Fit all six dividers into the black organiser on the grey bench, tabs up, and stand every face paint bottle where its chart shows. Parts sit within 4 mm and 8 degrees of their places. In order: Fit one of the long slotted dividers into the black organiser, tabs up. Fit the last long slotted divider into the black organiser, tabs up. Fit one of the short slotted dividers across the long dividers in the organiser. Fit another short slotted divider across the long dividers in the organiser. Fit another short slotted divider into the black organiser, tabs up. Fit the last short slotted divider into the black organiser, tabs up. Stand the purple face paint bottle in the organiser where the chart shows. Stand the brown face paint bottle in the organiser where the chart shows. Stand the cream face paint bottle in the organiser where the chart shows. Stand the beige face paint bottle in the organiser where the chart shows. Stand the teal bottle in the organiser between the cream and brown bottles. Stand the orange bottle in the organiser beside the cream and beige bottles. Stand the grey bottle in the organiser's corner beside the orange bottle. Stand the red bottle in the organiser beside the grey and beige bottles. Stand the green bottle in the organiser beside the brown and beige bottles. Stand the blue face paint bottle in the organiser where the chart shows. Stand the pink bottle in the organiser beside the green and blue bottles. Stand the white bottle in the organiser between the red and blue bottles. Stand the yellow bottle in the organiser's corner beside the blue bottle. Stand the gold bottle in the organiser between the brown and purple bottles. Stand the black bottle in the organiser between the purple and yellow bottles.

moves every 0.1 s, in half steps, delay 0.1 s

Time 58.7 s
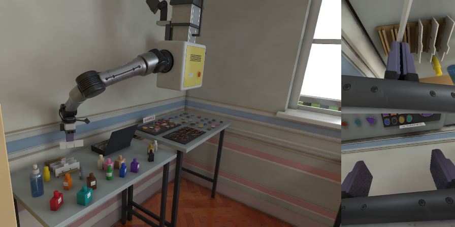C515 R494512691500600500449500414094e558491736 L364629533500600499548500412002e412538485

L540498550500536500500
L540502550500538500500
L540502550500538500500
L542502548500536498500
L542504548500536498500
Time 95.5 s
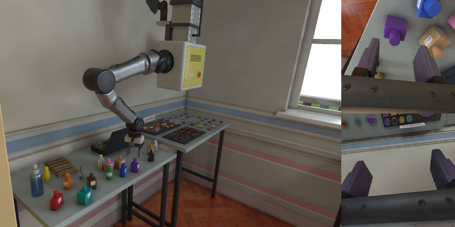C515 R495512691500600500449500414094e558492736 L458638517500600501402499519055e427532470

hold
hold
L496522501500498500460
L494542501500498500460
L496540501500498500460
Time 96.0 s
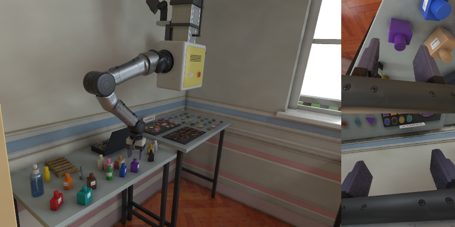C515 R494512691500600500449500414094e558491736 L459641516500600500402500521055e426535471

L498526500
L498514500
L500506500500500500460
L500500500500500500463
hold
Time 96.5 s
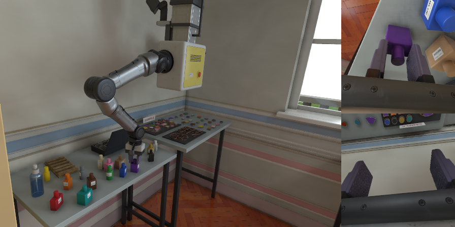C515 R494512691500600500449500414094e558491736 L459647517500600500402500520028e426540473

hold
hold
hold
L492468501500502500500
L480436498500504500500
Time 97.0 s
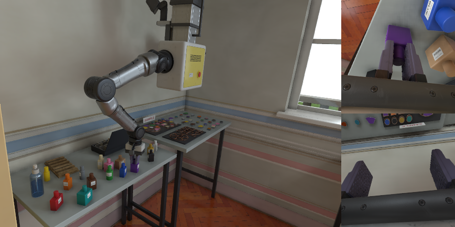C515 R494512691500600500449500414094e558491736 L459647516500600500402500521017e426540473

L460418497500506500500
L443418498500508500500
L427424501500508500500
L418432501500508500500
L411440506500508500500
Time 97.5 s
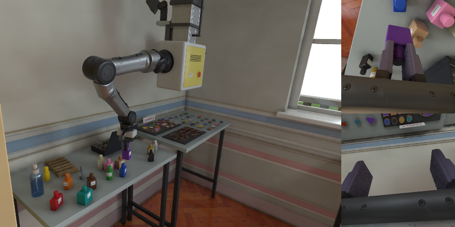C515 R494512691500600500449500414094e558492736 L445626516500600500404500526017e428520467

L410446512500508500500
L407450519500508500500
L407454528500508500500
L411458541500508500500
L420464557500508500500
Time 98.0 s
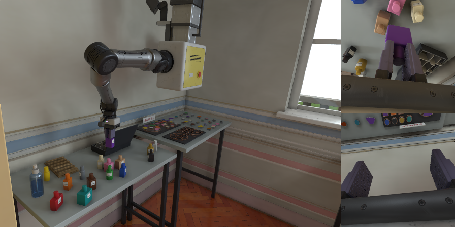C515 R494512691500600500449500414094e558492736 L421613521500600500406500533017e431508464

L434470573500506500500
L448478586500506500500
L466490597500508500500
L483500605500508500500
L499508606502508502500e441566564
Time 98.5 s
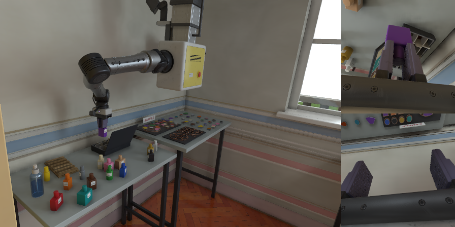C515 R494512691500600500449500414094e558491736 L407607542501600500408501540017e422519471

L509514605502508502500e444566571
L520522601500508500500e449570576
L531528599500508498500
L535532596500508500500
L538536592500506500500
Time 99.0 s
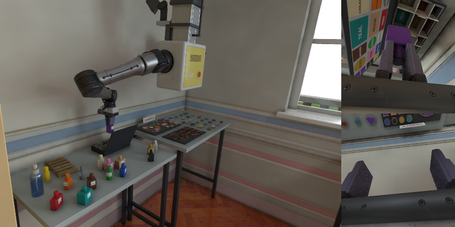C515 R494512691500600500449500414094e558491736 L411612569500600500411500546017e408538490

L543540589500506500500
L545544586502508500500
L546550584502508500500
L547554578500508500500
L537556562500506500500
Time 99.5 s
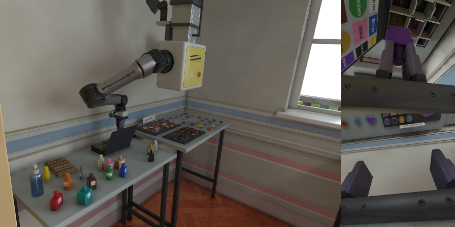C515 R494512691500600500449500414094e558491736 L422624592500600500415500552017e404557513

L527554542500506500500
L515534519
hold
hold
L498500498
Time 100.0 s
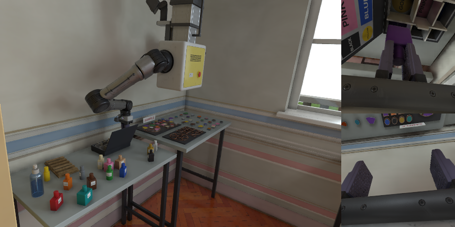C515 R494512691500600500449500414094e558491736 L427633600500600500416500555017e406566524

hold
hold
L498514500e499498504
L500530500
L500546500
L502552498
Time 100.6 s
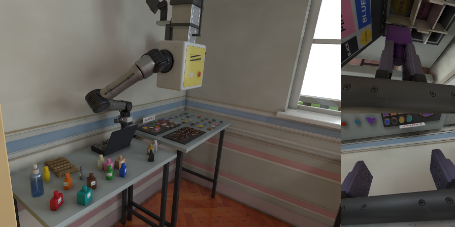C515 R494512691500600500449500414094e558491736 L427636600500600500416500555017e406566525

L500544500
L500530500
L500514500
hold
hold
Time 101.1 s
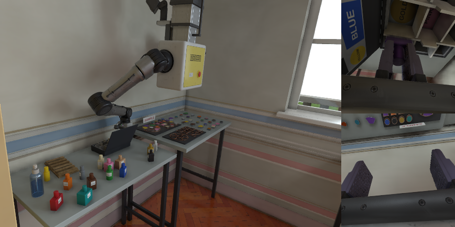C515 R494512691500600500449500414094e558491736 L427645600500600500416500555017e409570526

L500500500500500500511
hold
hold
hold
hold
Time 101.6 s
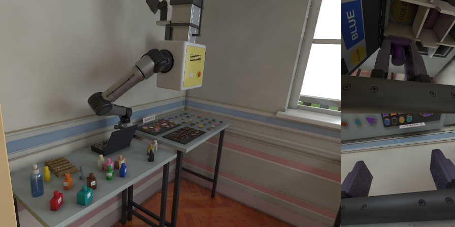C515 R494512691500600500449500414094e558491736 L427646600500600500416500555028e409570526

hold
L498486500
L498462502
L498458500
L500476500
